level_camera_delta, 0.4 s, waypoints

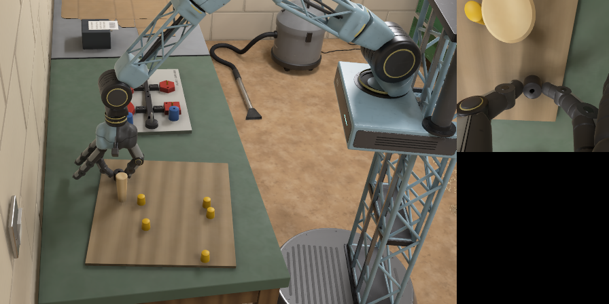R -223 1130 1346, 1 100 -1, -100 1 -5, 26, tips 0 -26 176, 30 114 166, 0 23 178, -30 117 163. Base. Camera 2031, 5 61 79, 100 -9 0

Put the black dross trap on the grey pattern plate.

R500460560500500500486t500504499i500503498m500494498r500500500 B500500500
